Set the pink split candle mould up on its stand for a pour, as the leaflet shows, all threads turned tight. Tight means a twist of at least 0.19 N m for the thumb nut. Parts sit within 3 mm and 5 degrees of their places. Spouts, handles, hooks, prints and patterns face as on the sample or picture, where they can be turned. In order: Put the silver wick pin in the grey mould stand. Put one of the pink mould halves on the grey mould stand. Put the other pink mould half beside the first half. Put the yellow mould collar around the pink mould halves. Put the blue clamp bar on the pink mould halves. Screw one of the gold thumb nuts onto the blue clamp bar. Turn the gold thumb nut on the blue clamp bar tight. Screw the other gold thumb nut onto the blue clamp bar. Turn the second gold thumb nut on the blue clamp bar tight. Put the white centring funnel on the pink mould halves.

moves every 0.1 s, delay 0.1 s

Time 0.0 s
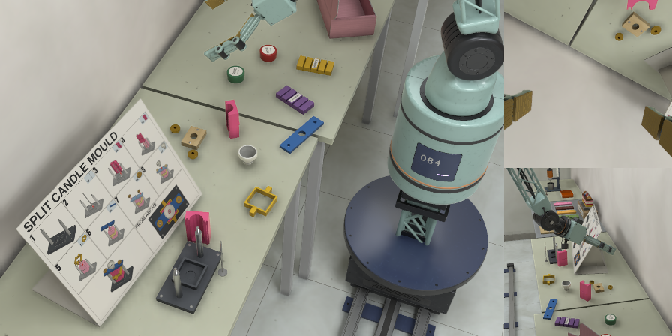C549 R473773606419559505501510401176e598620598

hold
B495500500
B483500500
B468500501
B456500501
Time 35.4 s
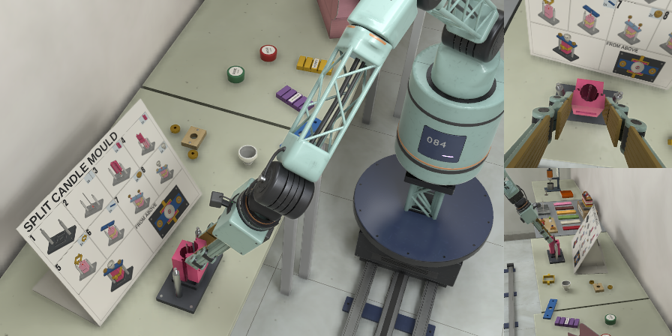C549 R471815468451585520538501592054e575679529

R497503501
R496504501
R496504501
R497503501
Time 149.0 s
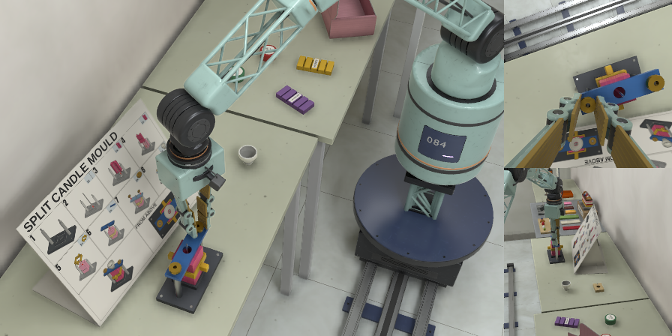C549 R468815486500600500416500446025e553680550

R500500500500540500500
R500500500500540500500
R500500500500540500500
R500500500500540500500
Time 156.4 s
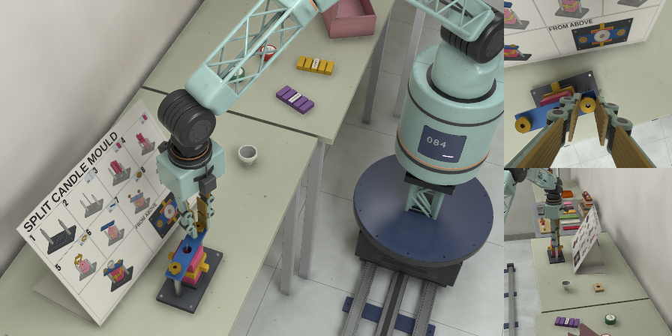C549 R468815486500600500566500575025e553680550

hold
hold
hold
R500499500500505500500
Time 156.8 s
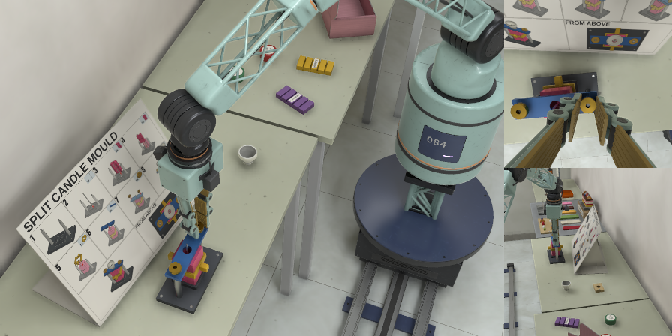C549 R468815486500600500559500581025e554680550

R500499500500513500500
R500498500500518500500
R500498500500518500500
R500498500500513500500
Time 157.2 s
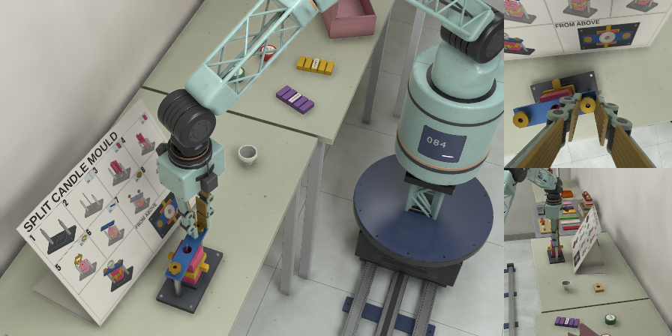C549 R468815486500600500574500567025e554680550

hold
hold
R500498500500503500513
hold
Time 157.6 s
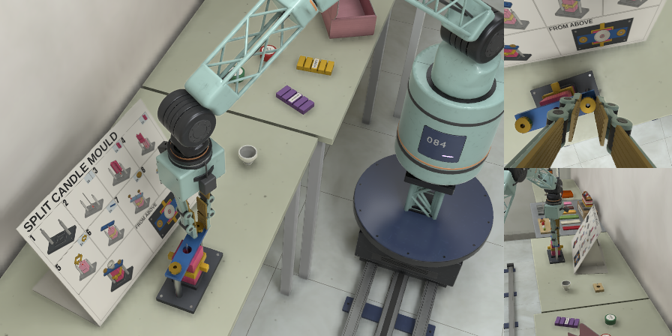C549 R468815486500600500575500566025e554680550

hold
hold
hold
hold
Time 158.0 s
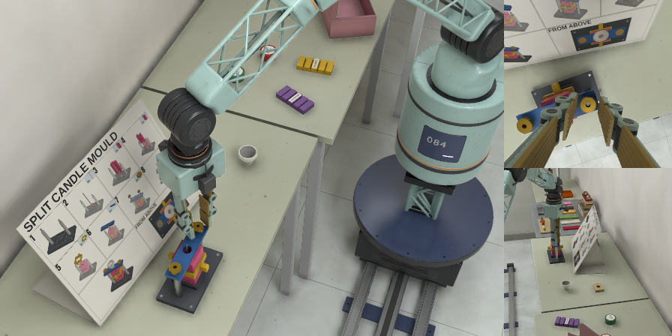C549 R468815486500600500576500564038e554680550

hold
R502489504499502500500
R504480511498505501533
R509482524496510502500
R513494534494515503500
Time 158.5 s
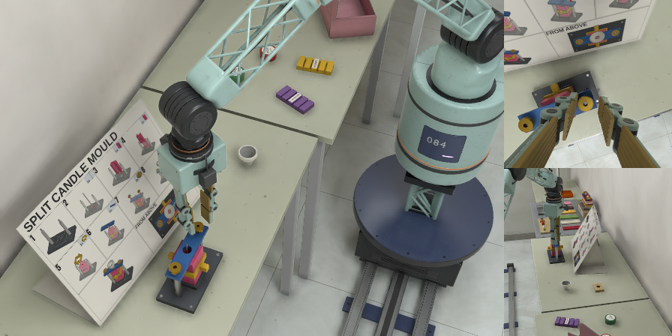C549 R470809491498600497581503558040e558673556

R515501540493517503500
R515503541493518502500
R514507540493518501500
R515508540493517500500
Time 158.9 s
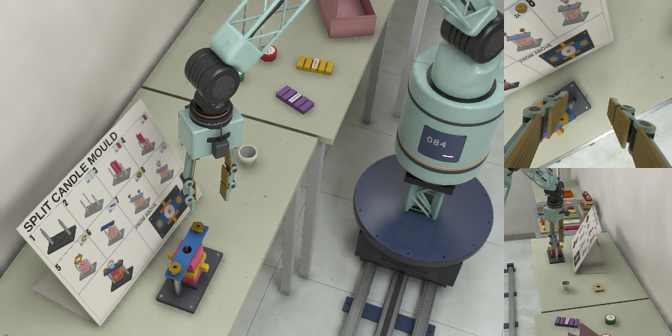C549 R476811508491599487593513533071e566660570

R515509540493517500500
R515510540493517499500
R515510540493516499500
R515510540493516499500
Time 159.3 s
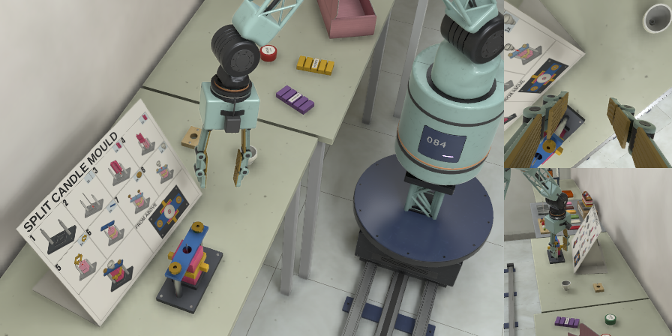C549 R482815524487597479598516510071e571652583

R515510539492517498500
R515510539492516498500
R514509536493515498500
R512508532493513498500
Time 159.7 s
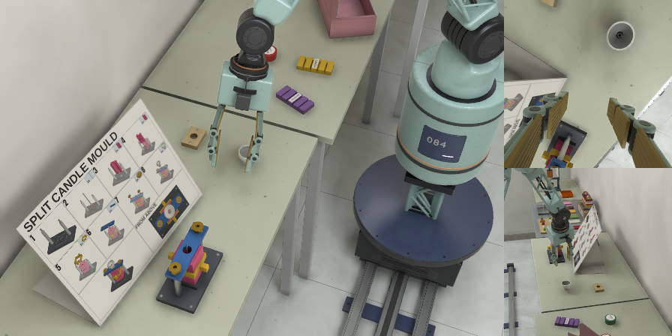C549 R489819541481593470597514483071e574648594

R511508530493512497500
R511509530494512497500
R512509529494512497500
R512509529493512497500
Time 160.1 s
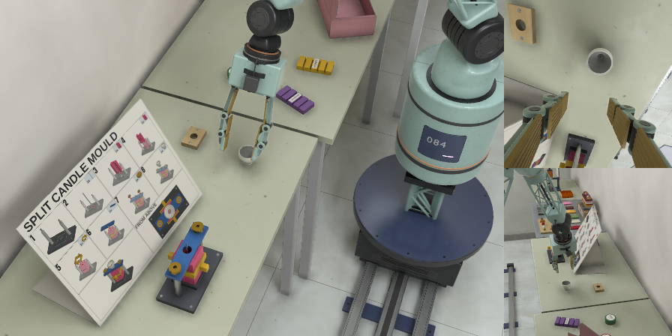C549 R494822554477590463593509464071e574646603

R512508530493512497500
R510507525494509497500
R506505516496506498500
R503503507
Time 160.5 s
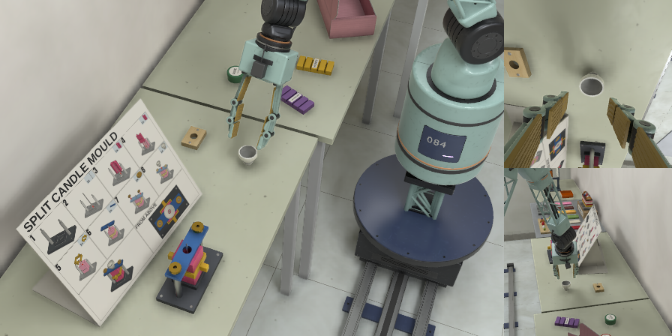C549 R498825566474587457586501449071e572646611

R502501502500501499500
hold
hold
R500510497501500500500
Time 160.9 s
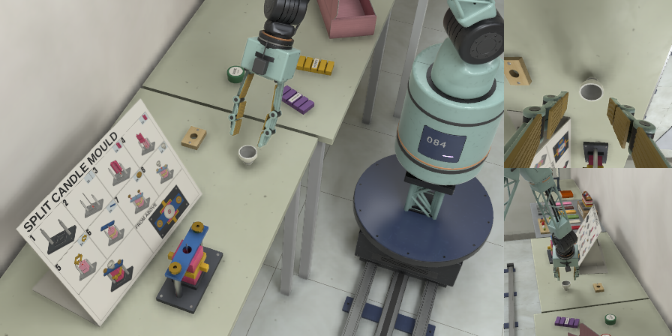C549 R499826567474586457585500447071e572646611

R500519495501501500500
R500524494
R500521494500501500500
R498519495
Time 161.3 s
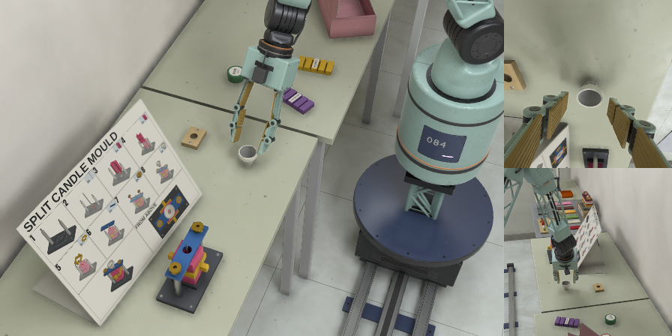C549 R499833565473587458585500447071e564651607

R498516496
R499509498
hold
hold
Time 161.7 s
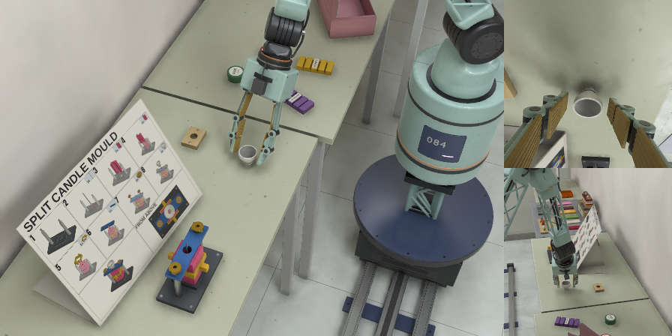C549 R498839563473587458584500446071e560655606

R500500500500500500469
hold
hold
hold
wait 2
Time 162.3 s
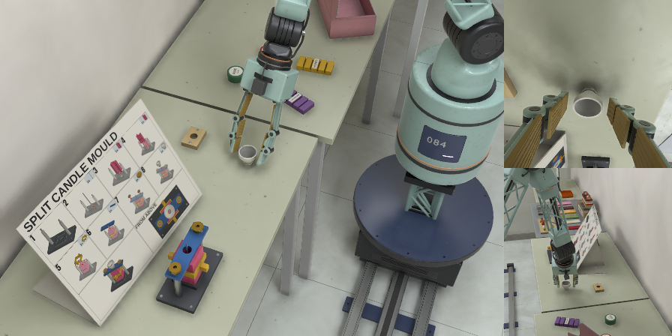C549 R498839563473587458584500446071e560654606

hold
hold
hold
hold
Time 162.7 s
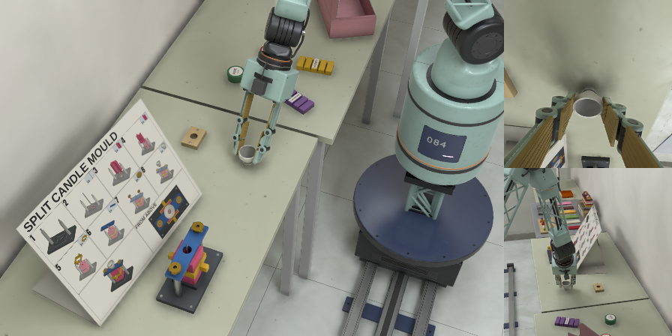C549 R498839563473587458584500446047e560654606

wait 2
R499487499
R498473496
R495464484
R489464470
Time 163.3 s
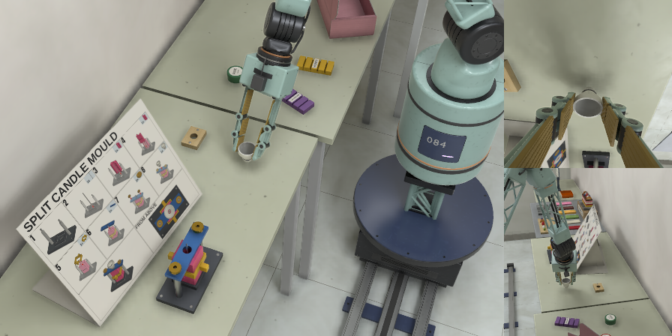C549 R498831562473587458584500446047e569649606

R486468460
R483472456500500500500
R482478453
R482480452
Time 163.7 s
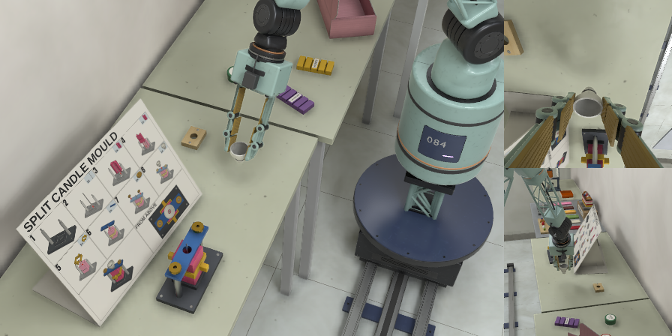C549 R491818544474588460584500446047e576646597

R481481451
R481482451
R481483451
R481483451
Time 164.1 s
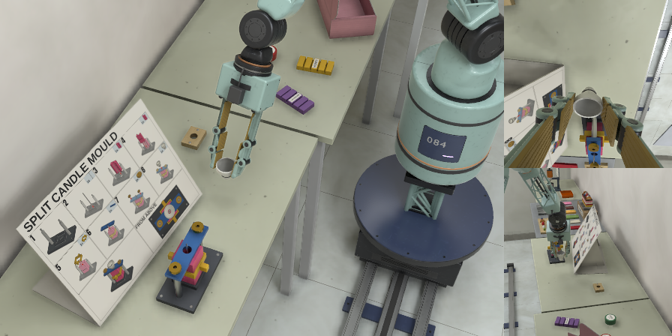C549 R482811524474588460584500446047e576648588

R482483450
R482482450
R482484451
R482484451
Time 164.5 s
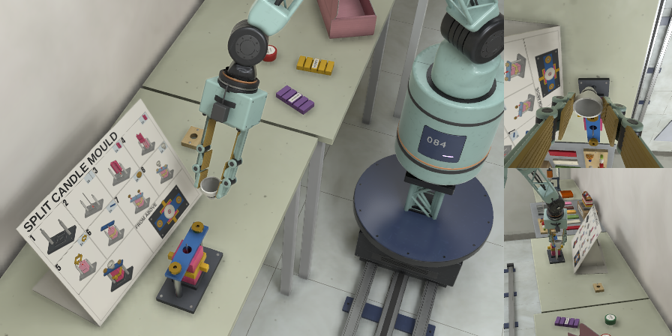C549 R474803502474588460584500446047e573652578

R482485451
R482487453
R484492455
R485498460
